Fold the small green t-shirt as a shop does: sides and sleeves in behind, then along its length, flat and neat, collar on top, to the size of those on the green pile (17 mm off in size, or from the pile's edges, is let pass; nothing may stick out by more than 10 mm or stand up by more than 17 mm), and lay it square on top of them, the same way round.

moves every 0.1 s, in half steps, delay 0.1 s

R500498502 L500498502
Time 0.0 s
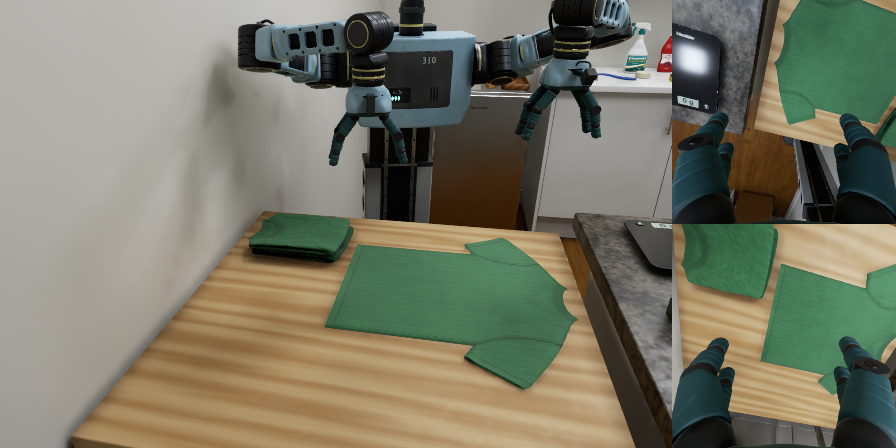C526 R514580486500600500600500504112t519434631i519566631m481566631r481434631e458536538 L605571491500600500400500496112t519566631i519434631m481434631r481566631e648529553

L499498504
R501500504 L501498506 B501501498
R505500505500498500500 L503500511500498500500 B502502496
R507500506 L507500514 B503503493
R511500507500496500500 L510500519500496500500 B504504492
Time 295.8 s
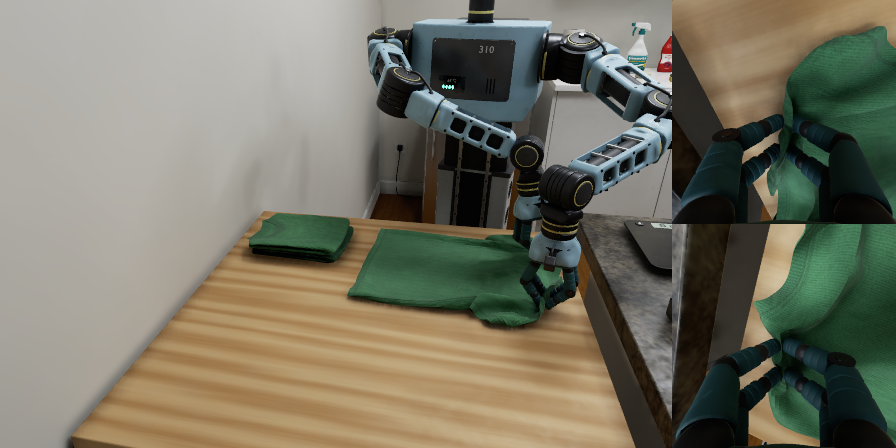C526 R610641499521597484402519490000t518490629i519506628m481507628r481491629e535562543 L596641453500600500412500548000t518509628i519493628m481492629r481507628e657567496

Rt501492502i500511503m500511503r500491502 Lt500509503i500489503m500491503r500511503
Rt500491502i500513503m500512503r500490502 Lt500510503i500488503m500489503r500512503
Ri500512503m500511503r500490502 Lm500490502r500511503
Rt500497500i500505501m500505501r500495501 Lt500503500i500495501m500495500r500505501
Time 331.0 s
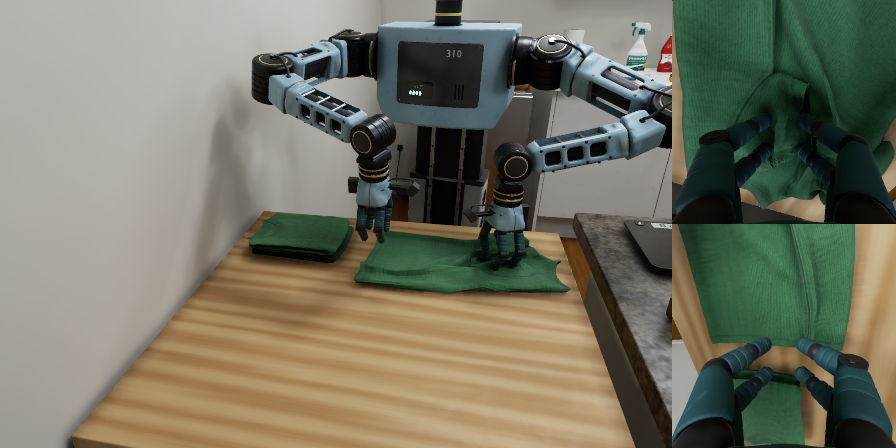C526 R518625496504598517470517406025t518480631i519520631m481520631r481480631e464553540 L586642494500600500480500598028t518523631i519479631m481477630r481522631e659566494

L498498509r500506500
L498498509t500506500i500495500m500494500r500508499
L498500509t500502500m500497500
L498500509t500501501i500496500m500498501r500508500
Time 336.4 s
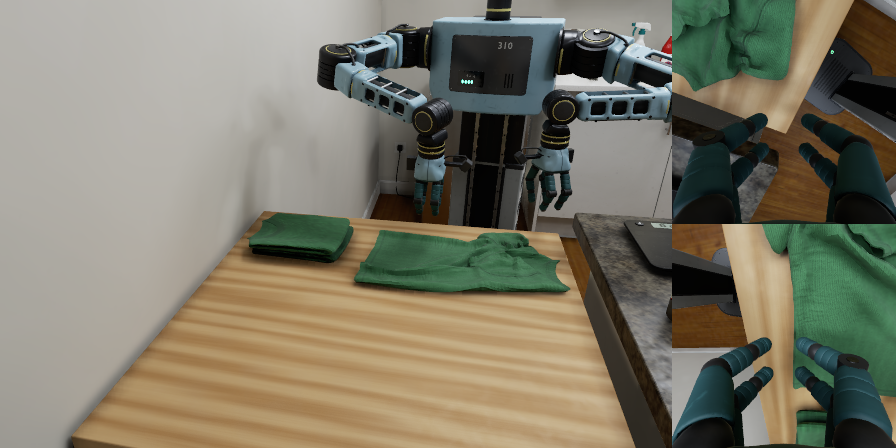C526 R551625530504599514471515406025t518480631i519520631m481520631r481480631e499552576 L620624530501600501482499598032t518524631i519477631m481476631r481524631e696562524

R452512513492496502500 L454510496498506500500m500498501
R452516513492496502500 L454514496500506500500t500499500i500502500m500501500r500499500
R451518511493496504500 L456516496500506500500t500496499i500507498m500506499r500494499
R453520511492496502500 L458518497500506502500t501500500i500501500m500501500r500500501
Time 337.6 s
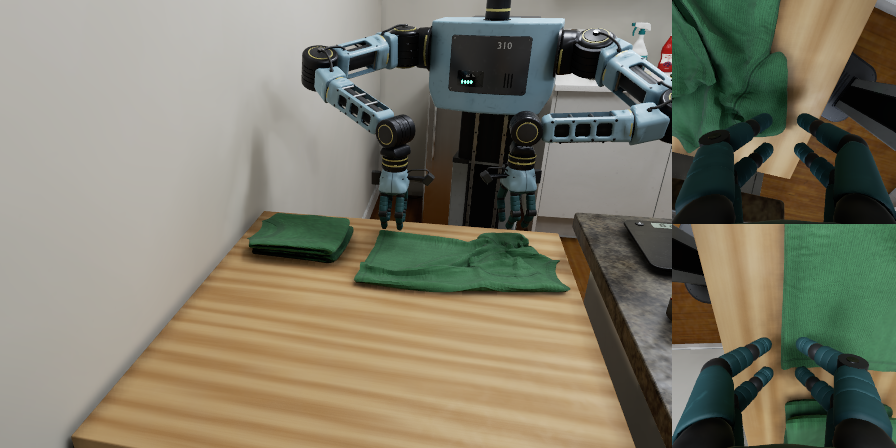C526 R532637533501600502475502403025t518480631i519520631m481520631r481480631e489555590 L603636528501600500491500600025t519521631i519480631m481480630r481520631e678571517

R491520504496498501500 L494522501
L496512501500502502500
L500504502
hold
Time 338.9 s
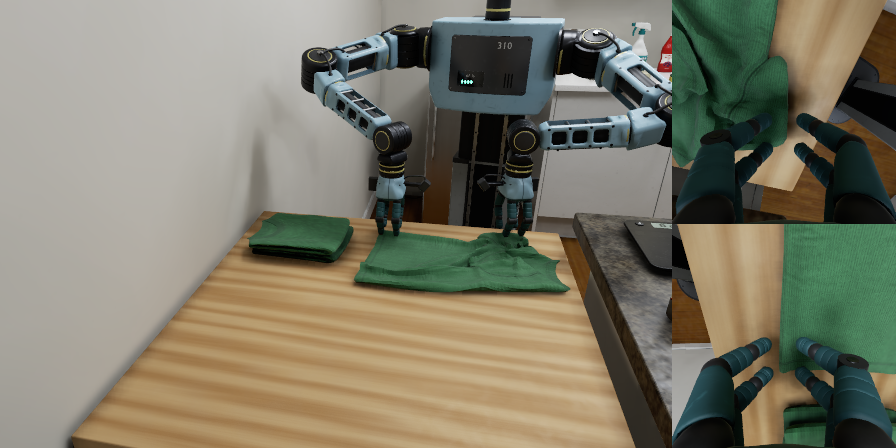C526 R530640533500600500476500403025t518480631i519520631m481520631r481480631e488557591 L602639527500600500493500600024t519520631i519480632m481480631r481520631e677573517

hold
R500504502 L500502502t500499500m500501500
R500508502 L498508500
R500512502 L496512501
R500512502 L496514501
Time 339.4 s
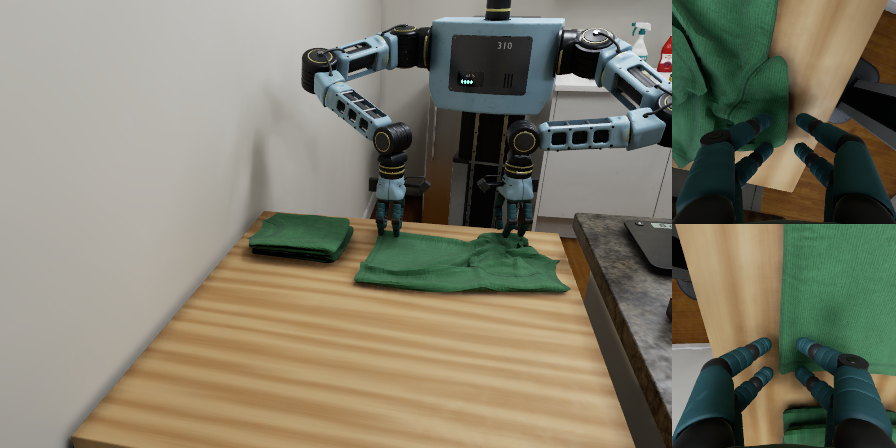C526 R530642533500600500476500403025t518480631i519520631m481520631r481480631e489557591 L601640527500600500493500600023t519520631i519480632m481480631r481520631e676573517

hold
hold
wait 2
L500500500
R500500502
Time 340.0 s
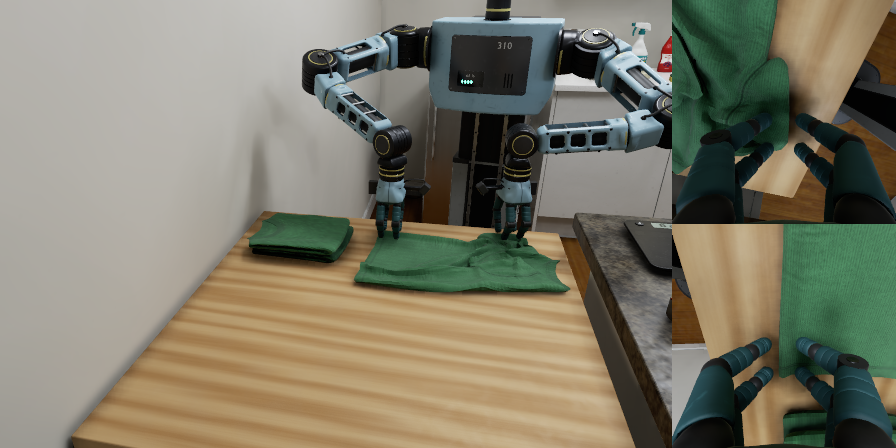C526 R530643533500600500476500403025t518480631i519520631m481520631r481480631e489558591 L601642527500600500493500600023t519520631i519480632m481481631r481520631e676574517

R500502502 L500504500
R500506502 L500504502
R500508502 L500506502
R500508502 L500506502
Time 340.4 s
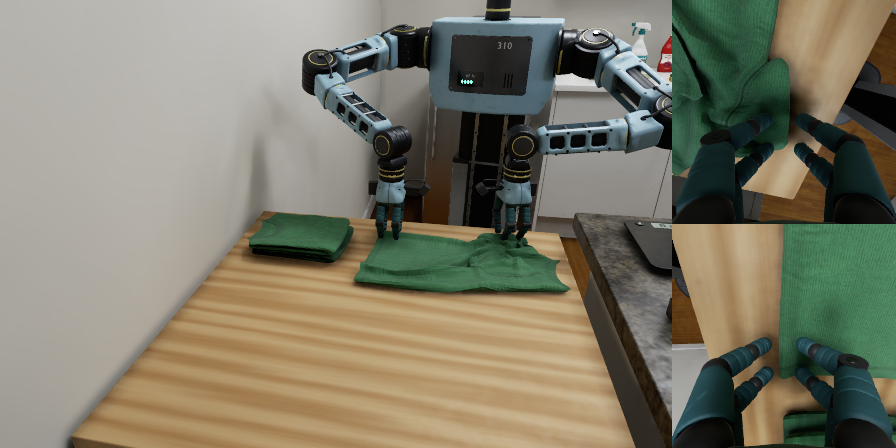C526 R530643533500600500476500403024t518480631i519520631m481520631r481480631e489558590 L601642527500600500493500600023t519520631i519480632m481481631r481520631e676574517

R500508502 L500506502
L500506502
hold
Rm500501501 Li500501500
R501504504 Lm500499500
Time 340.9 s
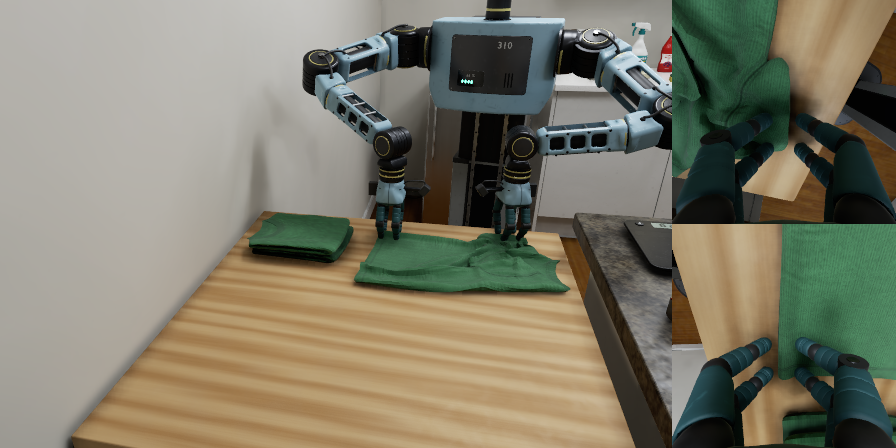C526 R530643533500600499476499403024t518480631i519520631m481520631r481480631e489558590 L601643527500600499493501600022t519520631i519481631m481481631r481520631e676574517

R501506504i500501501 L500506502
hold
L500504502
Ri500501501m500501501
R500506502t500502499i500497500m500498500r500503499 Lt500498499i500504499m500503499r500497499
R500506500t500507498i500490497m500490497r500511497 L502504500t500493498i500510497m500509497r500490497
Rt500502499i500497499m500497499r500504499 Lt500498499i500503499m500503499r500497499
R500504500t500508498i500488496m500488496r500512496 L502504500t500493497i500511496m500511496r500489496
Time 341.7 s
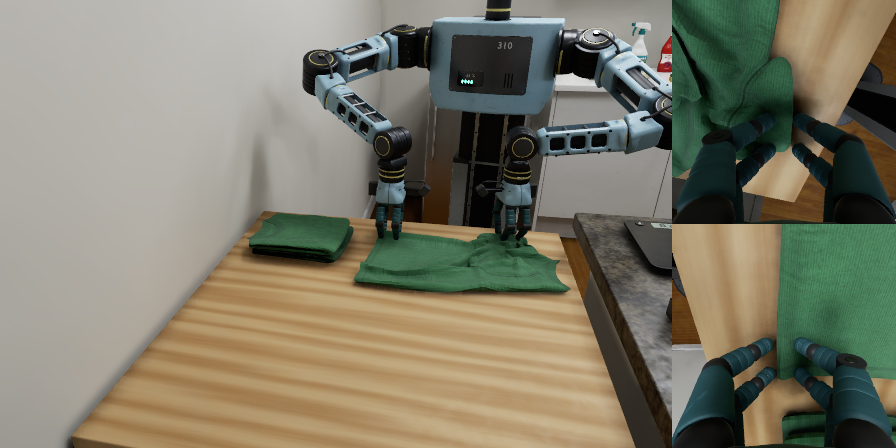C526 R530644533500600499476499403015t518484630i519514629m481515629r481486630e489558590 L601643526500600500493500600013t519515630i519486629m481486629r481514629e676574517

R500502500t500498501i500502501m500502501r500498501 L502502500t500501501i500499501m500499501r500501501
R500504498t500505499i500492498m500493499r500508498 L502502498t500494498i500509497m500509497r500490497
Rt500511496i500484493m500484494r500516493 L502502498t500489496i500517492m500516493r500483492
R501504496t500517493i500477489m500478489r500524488 L501504496t500484493i500522489m500521489r500477488
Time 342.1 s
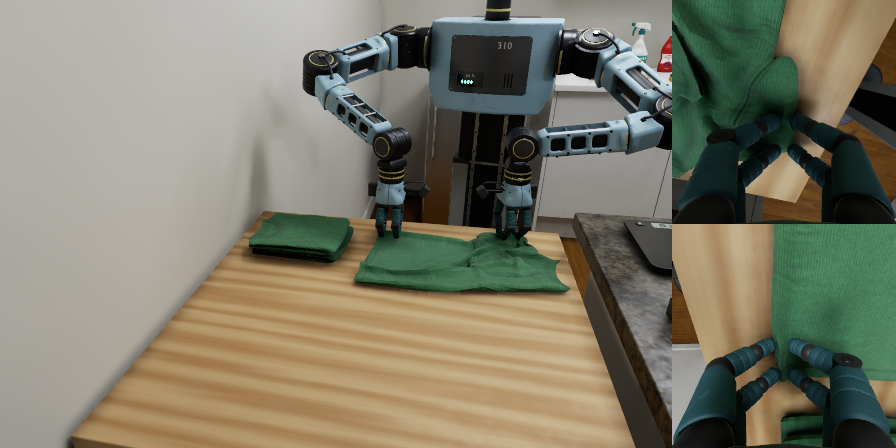C526 R530644532500600500476500403004t518488629i519508628m481508628r481492628e489558590 L601643526500600500493500600001t519510628i519493627m481493627r481507627e676574517

R501504496t500514494m500480490 Lm500518491
R501504496t500513494i500481490r500521489 L501504496t500487494
Li500518490
R500506498m500480489 Lm500517491
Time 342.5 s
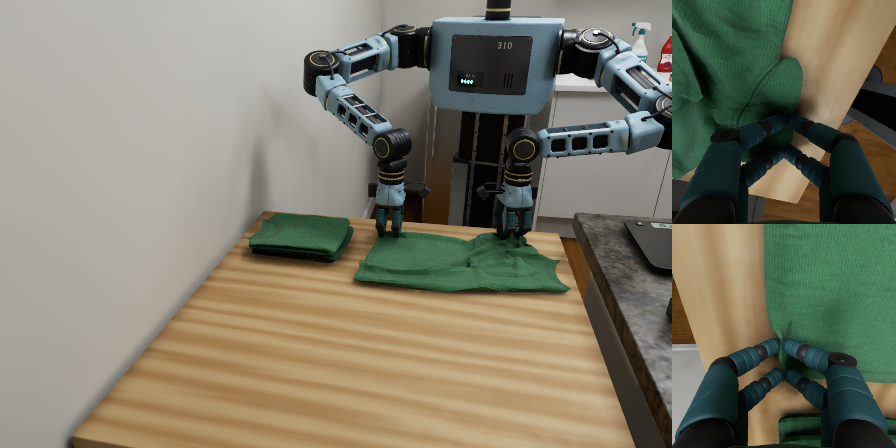C526 R530644532500600500476500403000t519490629i519506627m481508628r481492628e490558589 L601644525500600500493500600000t519510628i519494627m481495627r481506627e676574517

Rt500514494 L500504498
L500506498r500482490
hold
Rr500522488
Ri500481489
hold
hold
hold
L500506500
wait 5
R500502502 L502500502
R498498502 L503494503500502500500
R499494504 L504490507500504500500
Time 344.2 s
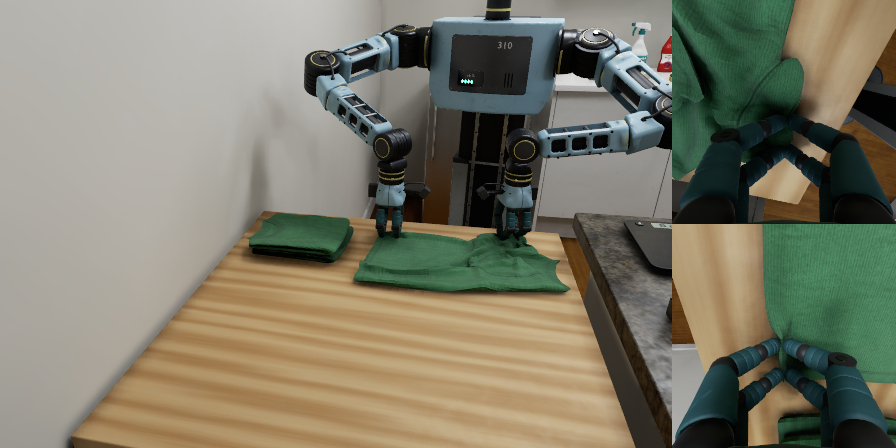C526 R530644532500600500476500403000t519490629i519506628m481508628r481492628e490558589 L601644525500600500493500600000t519510628i519494627m481495627r481506627e676574517

R500492508 L507486511
R501490512 L508486517500506500500
R503492514500498500500t500514493i500480489m500479488 L511488520500506500500i500519490
R502494516 L511492522500506498500
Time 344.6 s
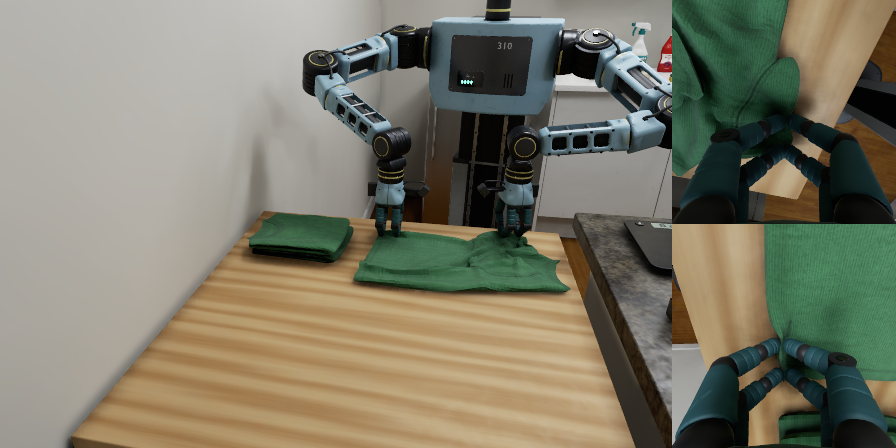C526 R530643532500600500476500403000t519490629i519506628m481508628r481492629e489558590 L602642527500600500495500600000t519510628i519494627m481495627r481506627e677573517

R502496516 L511494522500506498500
R500498518 L514496524500506500500t500486494
R500498518 L514496526500508500500
R502498520 L514498527m500517490
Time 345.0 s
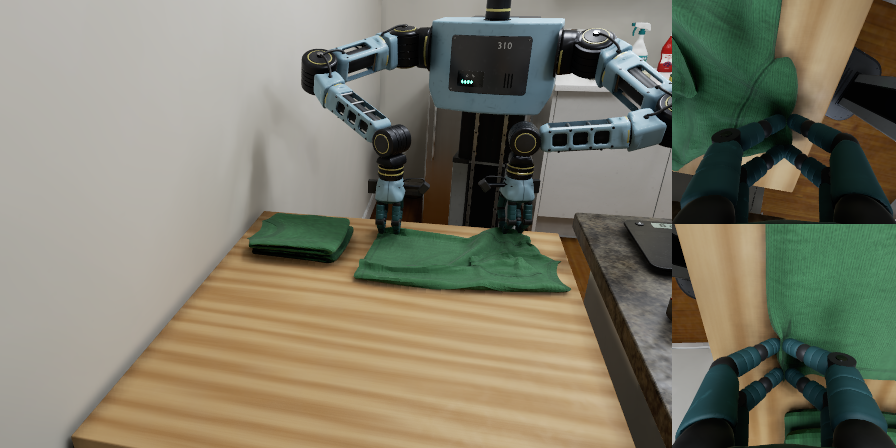C526 R530642535500600500477500403000t519490629i519506628m481508628r481492629e488557592 L604641530500600500499500600000t519510628i519494627m481495627r481506627e678573518

R502498520500498500500 L516498527500506500500
R501498520 L516500527500506500500r500481490
R501498520 L516500525500506500500
R501498520 L514500524
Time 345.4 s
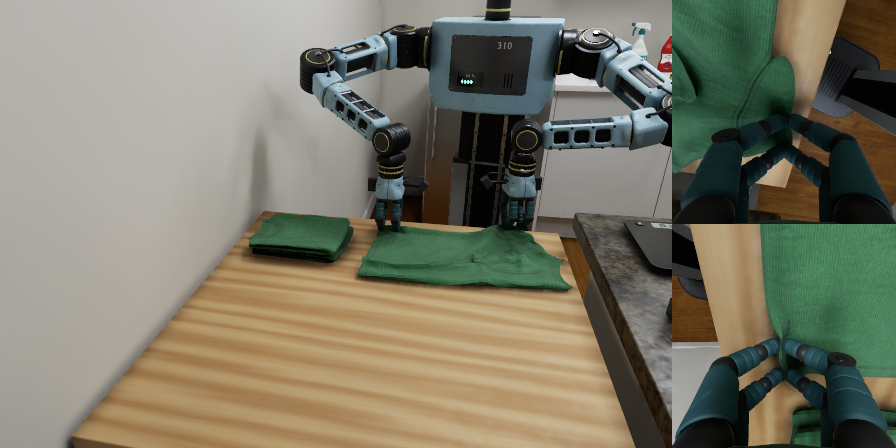C526 R530642538500600500478500403000t519490629i519506628m481508628r481492629e487557594 L606641534500600500502500600000t519510629i519494628m481495627r481505628e680573519

R502498518 L511498520500504500500i500520489m500518490r500481489
R501500512 L507498515
hold
R501500504
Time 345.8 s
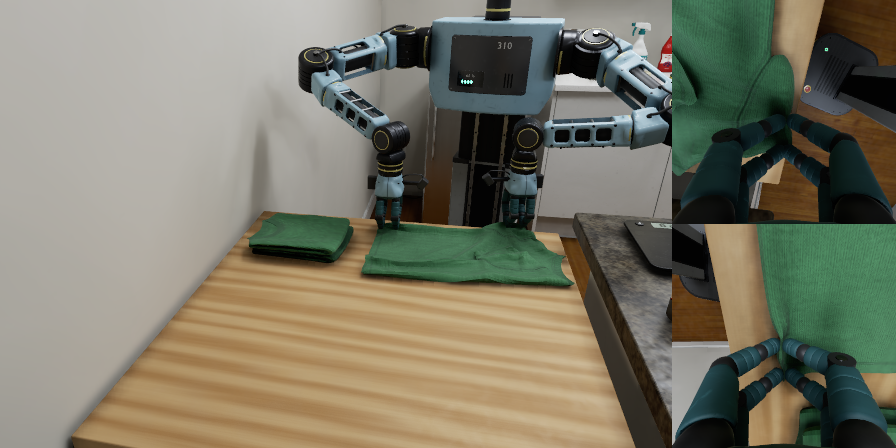C526 R530642540500600500478500403000t519490629i519506628m481508628r481492629e486557595 L608641537500600500504500600000t519510629i519494628m481495627r481505628e681573519

Lt500485494
hold
Lt499485493
R501498504 L502500502i500521488m500519489r500480489
R502498508 L502500502500502500500t500485493
R503498514 L503500503
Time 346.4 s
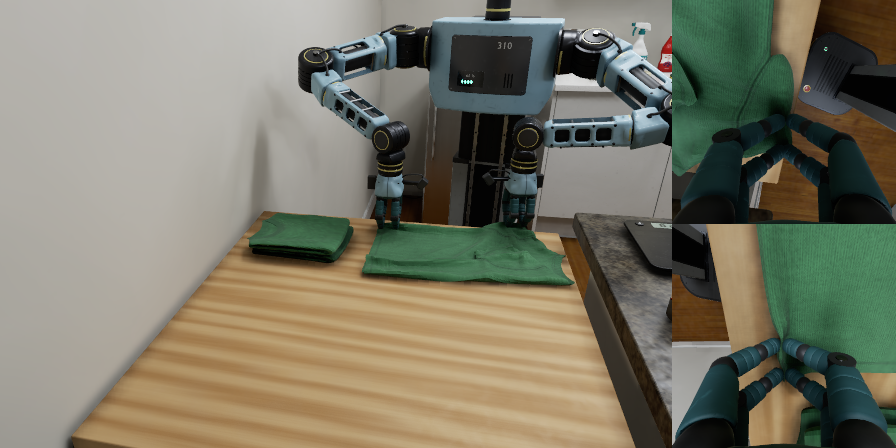C526 R530642541500600500478500403000t519490629i519506628m481508628r481492629e486557596 L608641537500600500505500600000t519510629i519493628m481495628r481505628e681573519

R504500518 L503500505r500480488
R504500520 L503498505500504500500m500520489
R503498522 L503498505
R503498524 L503498505500504500500i500522488
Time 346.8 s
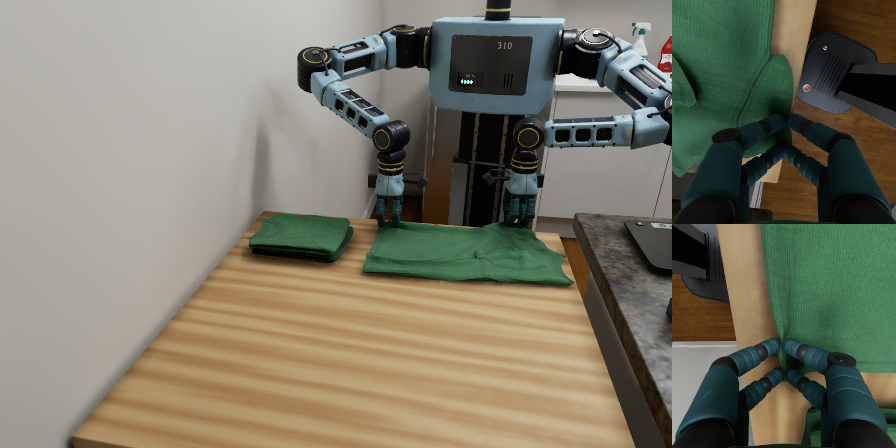C526 R531642543500600500478500402000t519490629i519506628m481508628r481492629e485557597 L608641538500600500507500600000t519509629i519493628m481495628r481505628e681573519

R503498524 L503498505t499484492
R505498521 L503498505500504500500m500520488
R504498518 L503498505i500522487
R503498514 Lt500484492
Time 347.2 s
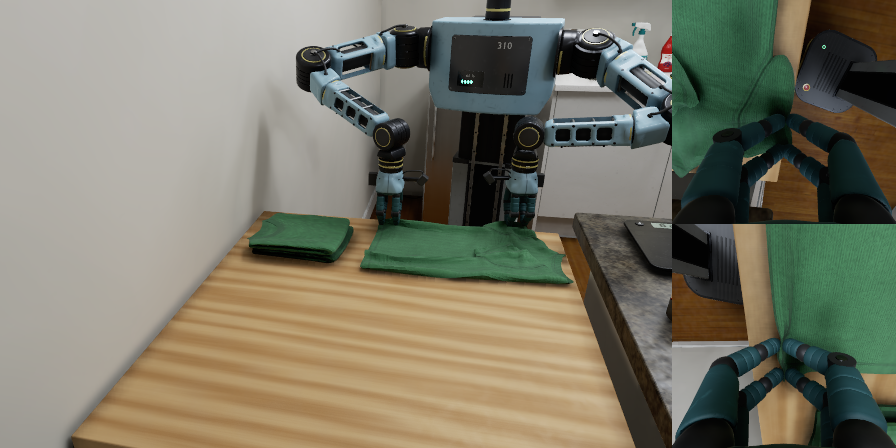C526 R531642546500600500478500403000t519490629i519506628m481508628r481492629e484557599 L609640538500600500508500600000t519510630i519494629m481495628r481505628e682573519

L503500503
R501500506
hold
hold
hold
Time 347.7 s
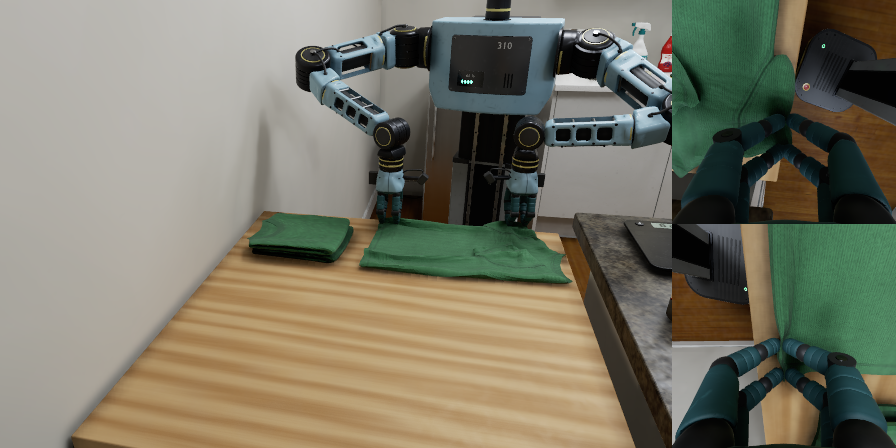C526 R531642547500600500478500403000t519490629i519506628m481508628r481492629e484557600 L609641538500600500509500600000t519510630i519494629m481495628r481505628e682573519

R500492500 L500490500500502500500
R500486500502500500500 L500480498502504500500
R500480498 L499470496502506500500
R499478496 L498468492502506500500
R499478494502498500500 L498468490502506500500
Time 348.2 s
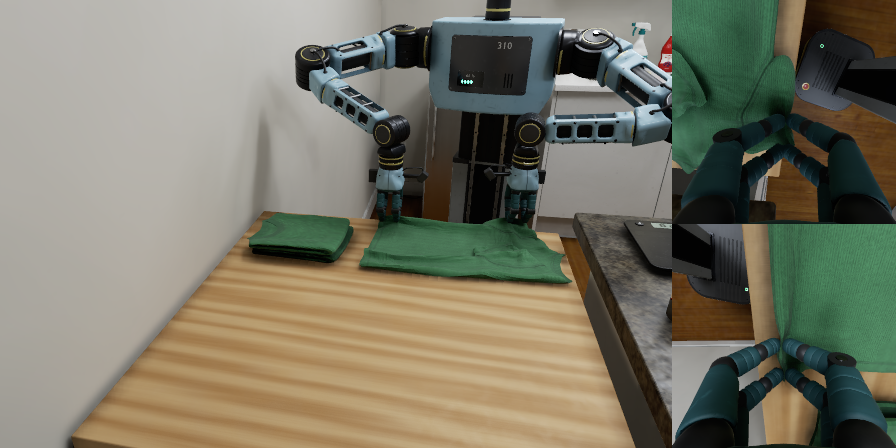C526 R531639547500600501478501403000t519490629i519506628m481508628r481492629e484556600 L609637538500600501511499599000t519510630i519494629m481495628r481505628e682571519

R500478492 L496468484502506500500
R499478486504500499500 L495466479502506500500
R498476482 L493466471502508500500
R495476477 L492466465502508500500
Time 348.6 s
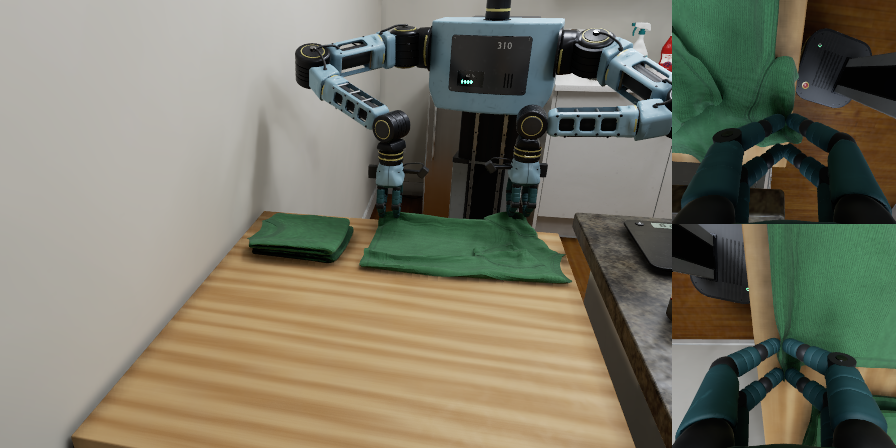C526 R531636545501600502478502402000t519490629i519506628m481508628r481492629e484555599 L608632534500600502515498599000t519510630i519494629m481495628r481505628e682569518

R495478477502500500500 L491470461504508499500
R494482473 L490472455
R493486471502500500500 L489476453502506500500
R493488469 L488482449502506500500
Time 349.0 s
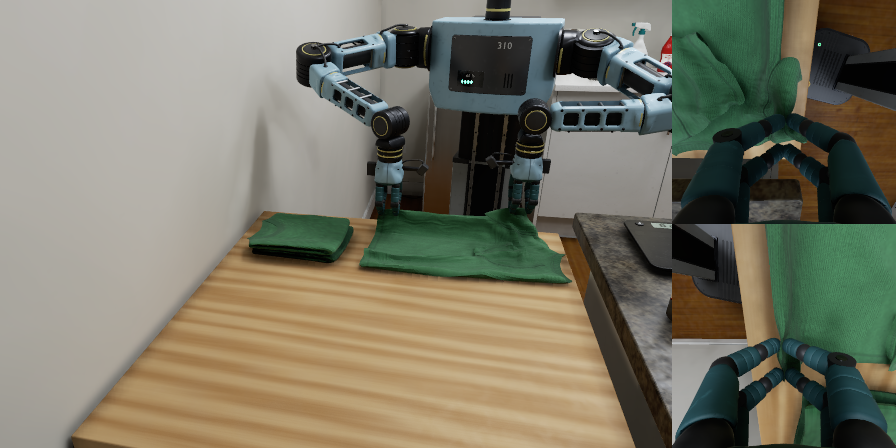C526 R530633540501600503478504403000t519490629i519506628m481508628r481492629e485554596 L606627528501600504518496598000t519510630i519494629m481495628r481505628e682566516

R493492469502500500500 L488488449502506500500
R493496469502500502500 L488494447502506500500
R492498467 L488496445500506500500
R492500467502500500500 L488498447500508500500
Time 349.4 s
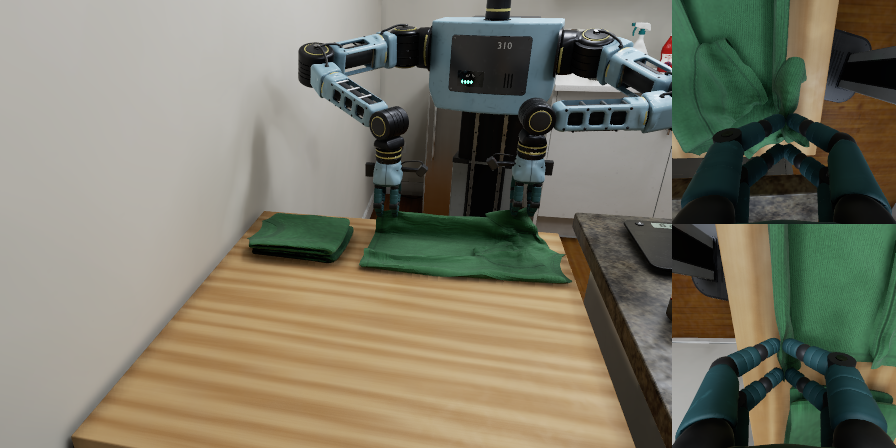C526 R529632536501600505478505403000t519490629i519506628m481508628r481492629e486553594 L605626520501600505521494598000t519510630i519494629m481495628r481505628e680565516

R492502467502500500500 L488502447502508500500
R493506469502500500500 L488508449
R493508471502498500500 L489514451502506500500
R493512471502500500500 L489518453500506502500
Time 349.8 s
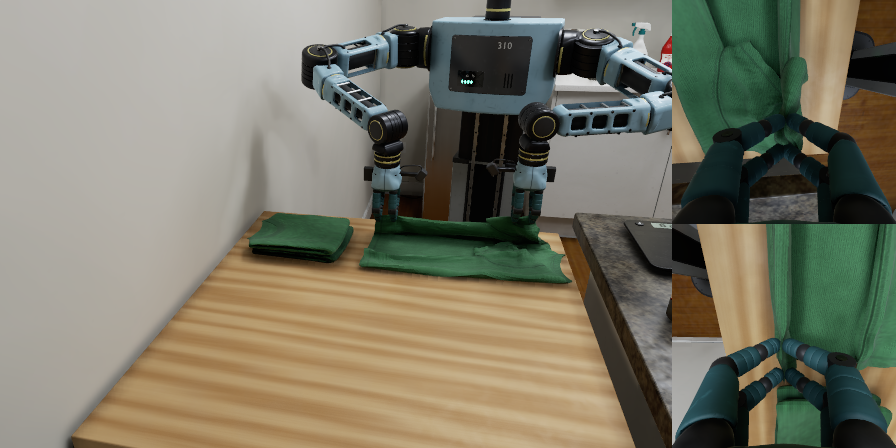C526 R527633530501600507478507403000t519490629i519506628m481508628r481492629e489554589 L602627510502600507525493596000t519510630i519494629m481495628r481505628e677565514

R494514473502500500500 L490522457500508502500
R495518477502500500500 L491526461502508502500
R495520479 L492530467
R496520484502500500500 L494530473502506500500
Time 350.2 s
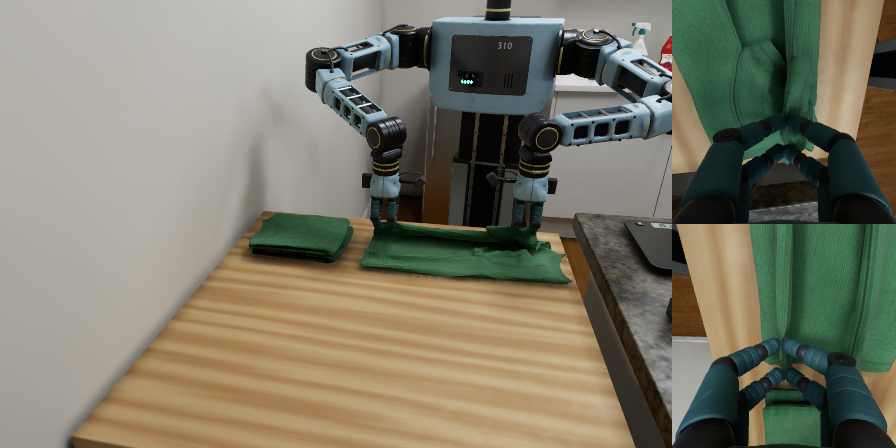C526 R526636525502600508478508403000t519490629i519506628m481508628r481492629e492556585 L601631503502600508529492595000t519510630i519494629m481495628r481505628e674566514

R497520488 L496530480502506500500
R498520492 L496528484500506500500
R499518494502500500500 L498528490500506500500
R499518496 L498526492500508500500
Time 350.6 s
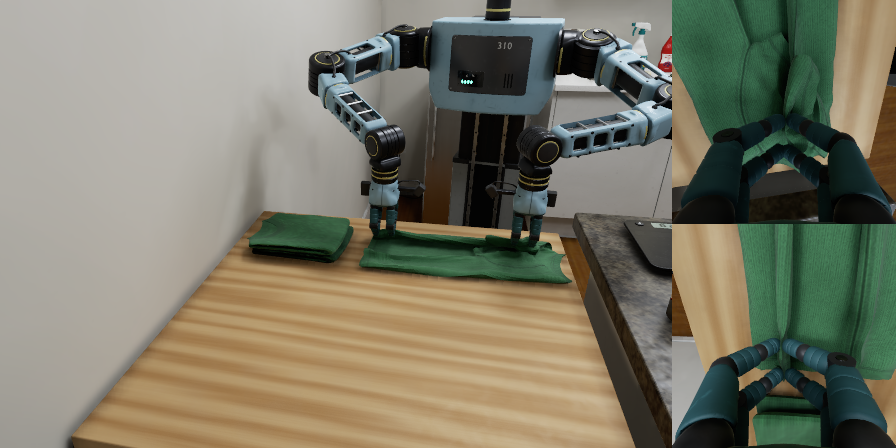C526 R526639523502600509478510403000t519490629i519506628m481508628r481492629e494558583 L600636500502600509532491594000t519510630i519494629m481495628r481505628e672568514

R500516498 L499526496502506500500
R500512500 L500518498
hold
L500502502500502500500
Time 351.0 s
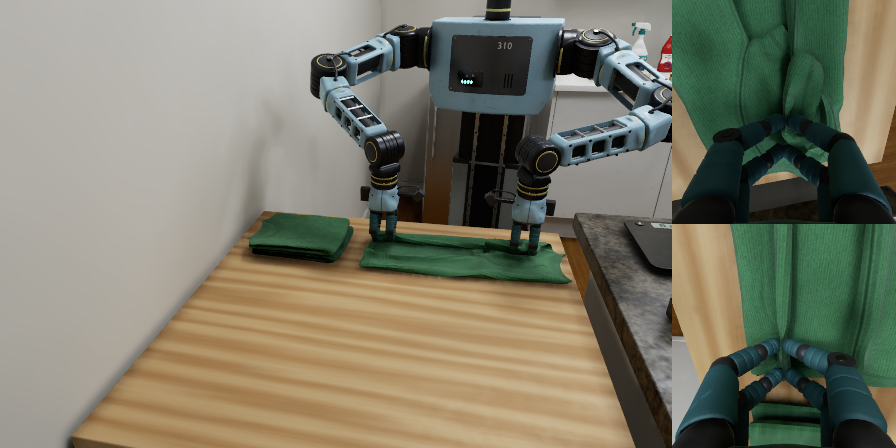C526 R526641523502599510478510403000t519490629i519506628m481508628r481492629e495559583 L600639499503599510535490593000t519510630i519494629m481495628r481505628e671569514

hold
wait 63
Rt500512495i500485492m500483492r500518491 L500500502t499486493i500519489m500518490r500482490
Rt500510496i500486494m500485493r500516492 L500502502t499493497i500509496m500507496r500493496
Rt500507498i500491497m500490496r500511495 Lt499502500i500496501m500495501r500506501
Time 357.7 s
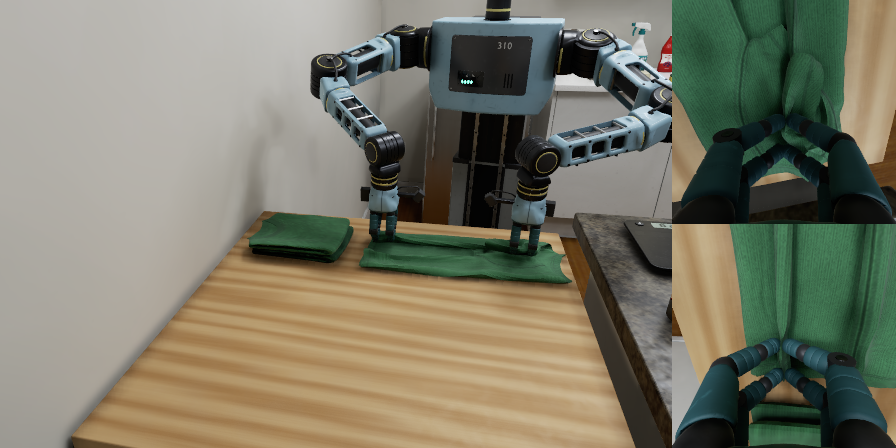C526 R526641523502599510478510403000t519490629i519506628m481508628r481492629e495559583 L600639499503599510535490593000t519510630i519494629m481495628r481505628e671569514

Rt500501500i500501501m500499500r500500499 L500502502t500506502i500491503m500490503r500510503
Rt500496502i500509503m500507503r500493502 Lt500507502i500489503
Rt500495501i500510502m500508502r500492502 Lt500505501i500492502
Rt500494501i500510502m500508502r500492502 Li500497501
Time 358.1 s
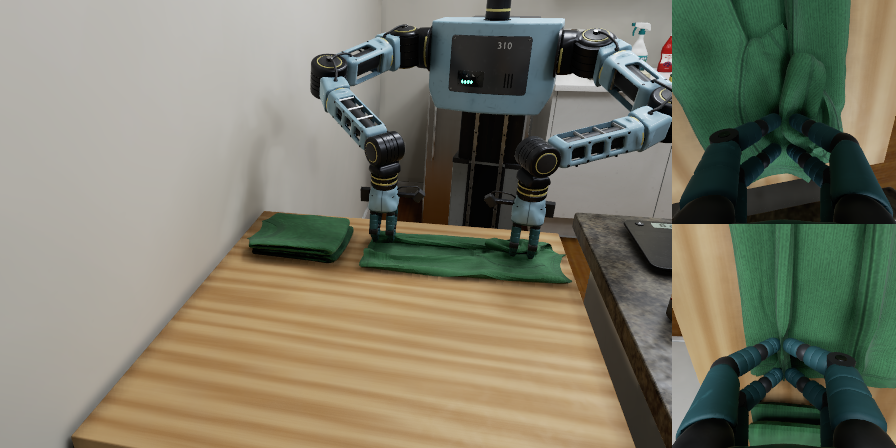C526 R526641523502599510478510403006t519488630i519510630m481510630r481490630e495559583 L600640499503599510535490593013t519515631i519486631m481487631r481513631e671569514

Rt500495500i500507501m500507501r500493501 Lt500502500i500497500m500496500r500504500
Rm500504500
Rm500502500r500498500
hold
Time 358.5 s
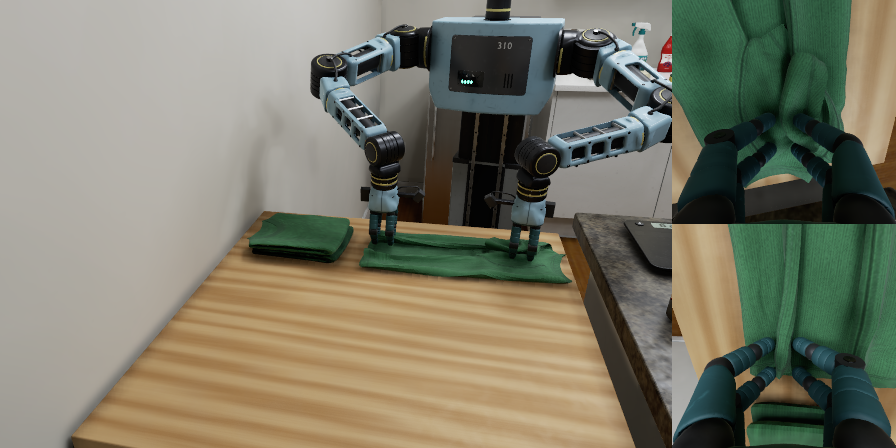C526 R526641523502599510478510403020t519482631i519518631m481518631r481482631e495559583 L600640499503599510535490593019t519517631i519482631m481483631r481517631e671569514

Rt500498500i500502500m500502500r500498500 Lt500503500i500497500m500497500r500503500
Lr500503500
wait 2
Lt500503500i500497500m500497500r500503500
Lr500503500
hold
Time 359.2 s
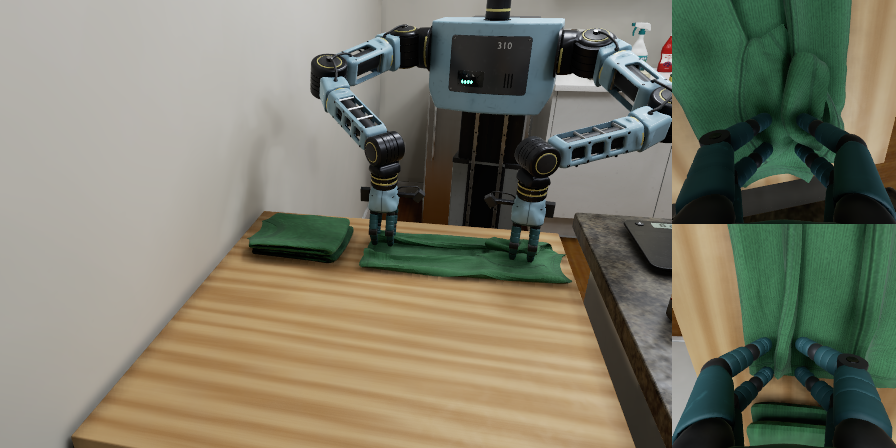C526 R526641523502599510478510403024t519480631i519520631m481520631r481480631e495559583 L600640499503599510535490593025t519521631i519479631m481479631r481520631e671569514

hold
Lt500502500i500498500m500497500r500503500
Li500498500
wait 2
Lt500502500i500498500m500499500r500501500
R500498500498500500500
R500498498496500501500 L500498502t500501500
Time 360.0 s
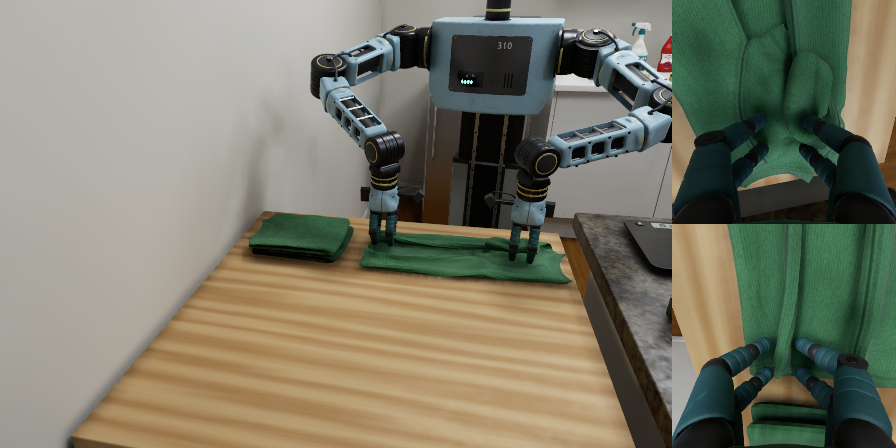C526 R526641523502599510478510403024t519480631i519520631m481520631r481480631e495559583 L600640499503599510535490593035t519526631i519474631m481475631r481525631e671569514

R499496494492500502500 L500494502498498500500
R499496494492500502500 L500490502498496500500
R499496494490500502500 L501486504496496501500
R499498494490500502500 L501484504496496501500m500499500r500501500
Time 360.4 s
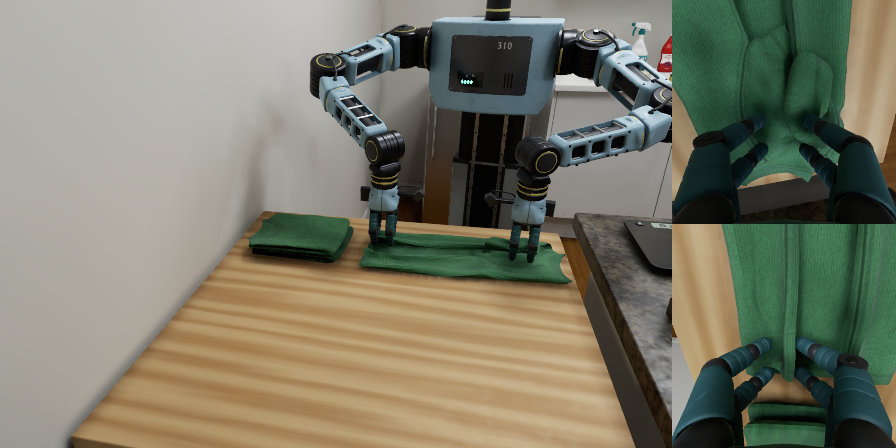C526 R525641521501600506478506403024t519480631i519520631m481520631r481480631e494559583 L600639499503600509534491594036t519526631i519474631m481474631r481526631e671569514

R498498492490500502500e500492498 L501484504496496501500
R498500492492500502500 L500484502496494501500
R498500492492500502500 L500484502
R498500492490500502500 L501484504496494501500t500501500i500499500r500501500
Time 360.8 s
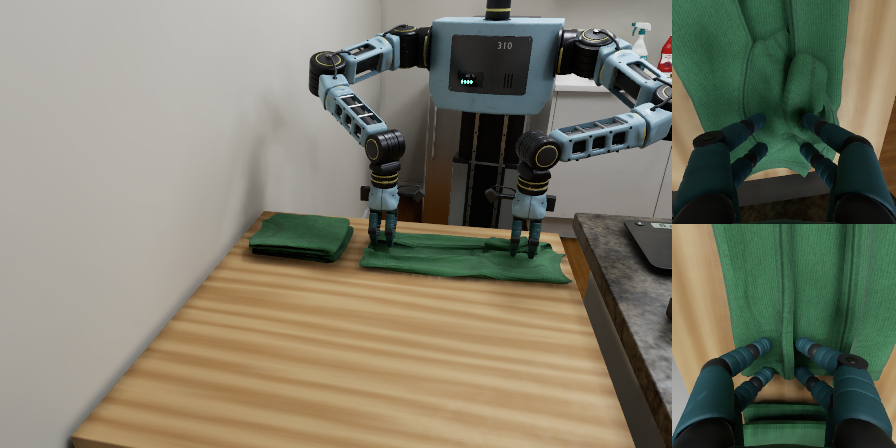C526 R525641520500600502478502402024t519480631i519520631m481520631r481480631e494558584 L600637500502600507532492594036t519526631i519474631m481474631r481526631e672568514

R498498492490500502500 L501484504
R498498492490500502500 L501486504496494501500
R498498492490500502500 L499486506
R498498490492500502500 L500486508496494501500m500499500
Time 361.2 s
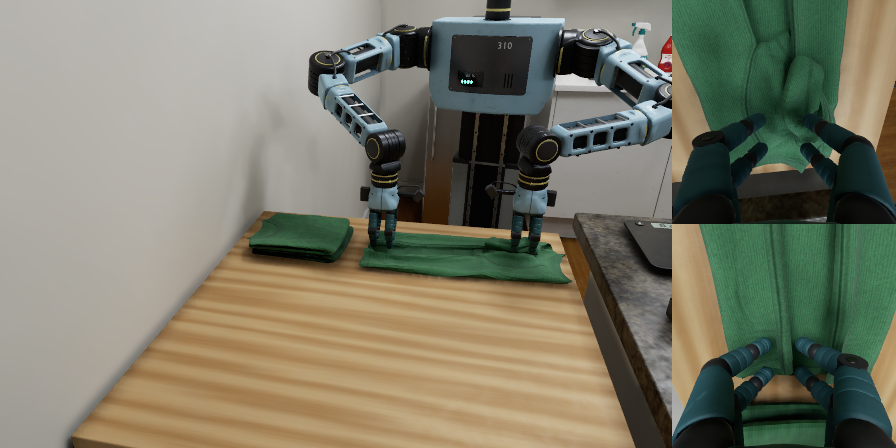C526 R525641518499600496478496402024t519480631i519520631m481520631r481480631e493558584 L600634500501600505529494596038t519527631i519473631m481474631r481527631e673567514

R497492488494500501500 L500486510496496501500
R497486488 L501486512496494501500
R499476488 L499486515496496501500
R500468492 L500486516496494501500t500501500i500499500m500499500r500501500
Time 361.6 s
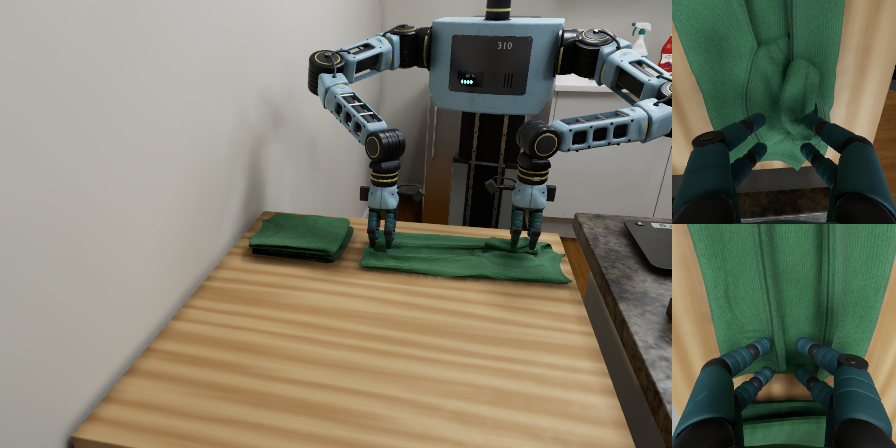C526 R524639516498600494478493403024t519480631i519520631m481520631r481480631e493557584 L599632501501600503526497596038t519527631i519473631m481473631r481527631e674567514

R501460494 L499486521496496501500
R499452496 L499486521496494501500
R500440498 L497486523
R500434498 L497488521496496501500
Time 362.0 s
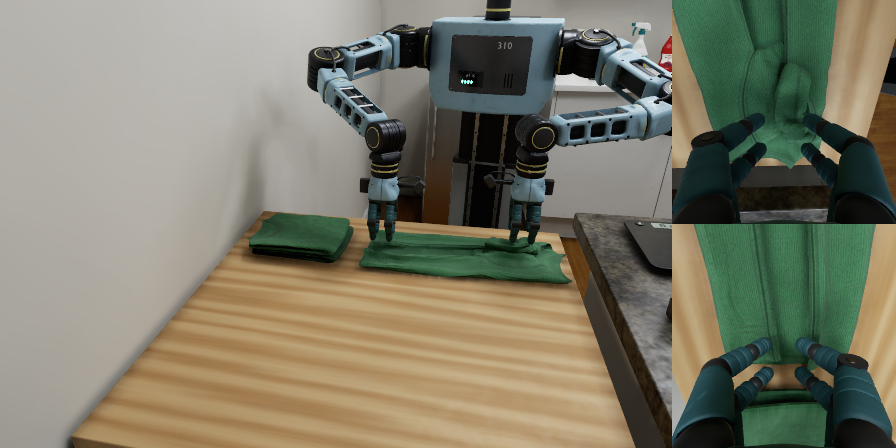C526 R524634515498600493478493403024t519480631i519520631m481520631r481480631e493555584 L599630504500600501524499597039t519528631i519472631m481472631r481528631e674566514

R500450500 L498492517
R500470500 L500494510498498500500
hold
R500496502
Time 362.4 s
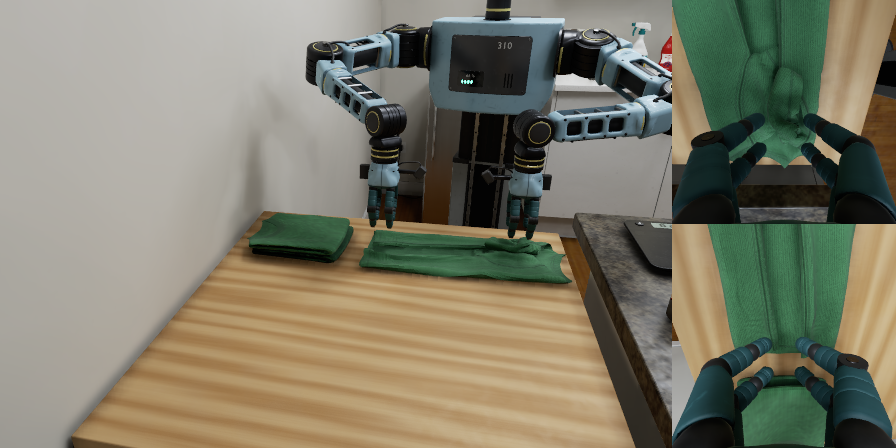C526 R524626514498600494478493403024t519480631i519520631m481520631r481480631e492551585 L599629506500600500522500597039t519528631i519472631m481472631r481528631e675566514

hold
hold
L500504508504500507500t500497499i500504499m500504499r500496499
L501510514505500513500t500493499i500511498m500510498r500490498
L502514518508500519500t500497499i500505499m500504499r500496499
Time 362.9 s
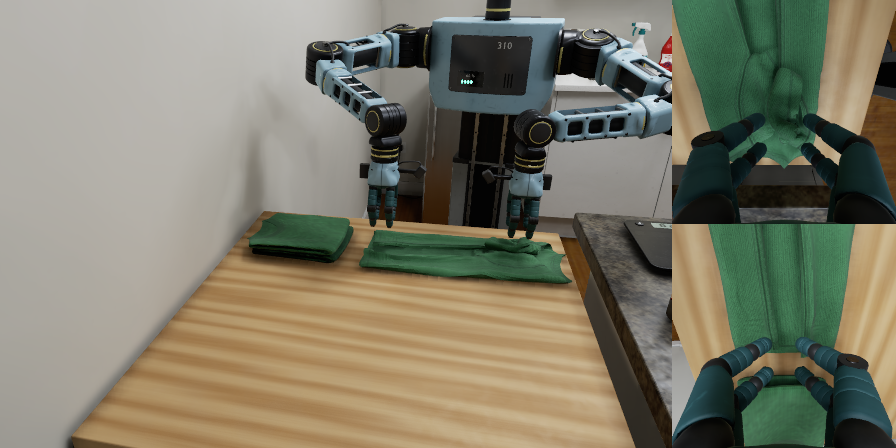C526 R524626514499600494478493403024t519480631i519520631m481520631r481480631e492551585 L599630507497600501522499597034t519525631i519475631m481475630r481525631e676566514

L502514518509500521500t500492498i500513497m500512497r500488497
L502514518509500521500t500499500i500502500m500501500r500498500
L501512514509500521500t500493499i500510498m500510498r500490498
L501514512509500521500t500501501i500500501m500499501r500500501
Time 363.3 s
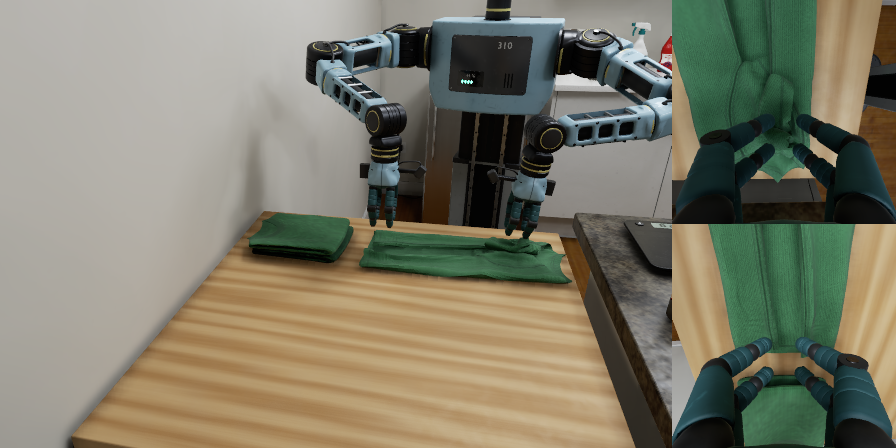C526 R524626514498600494478493403024t519480631i519520631m481520631r481480631e492551585 L599632509486599506522497597021t519520630i519483629m481482629r481517629e681567517

L502512508509500523500t500493499i500510497m500510498r500490498
L501514506509500523500t500502501i500494502m500496502r500505502
L503512503507500521500
L502512502505500515500
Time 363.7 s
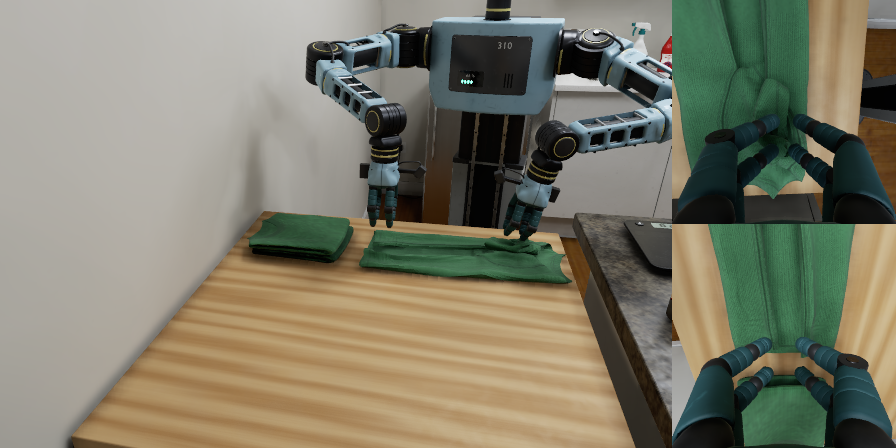C526 R524626514498600494478493403024t519480631i519520631m481520631r481480631e492551585 L598634510475596511523495597018t519519630i519484630m481484630r481516630e686568520

L502512502i500496501
L500512502m500498501
L500512502
L500510502
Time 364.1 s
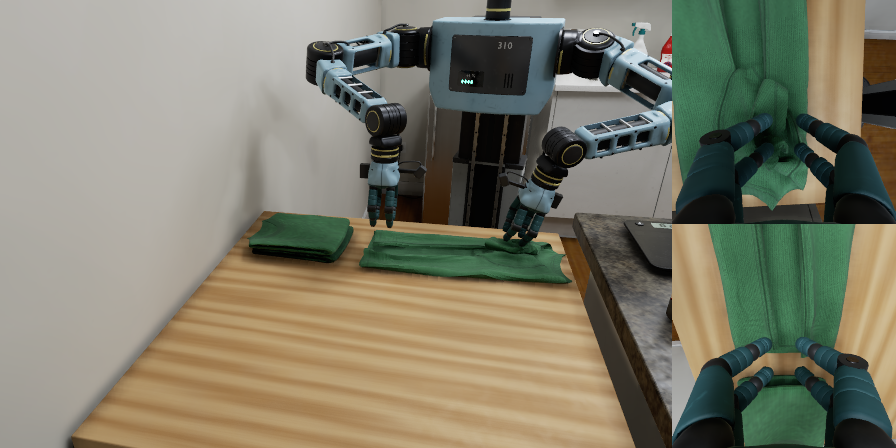C526 R524626514498600494478493403024t519480631i519520631m481520631r481480631e492551585 L599636510471595512523495597024t519520631i519480631m481480631r481520631e688569521

L500510502
hold
hold
hold
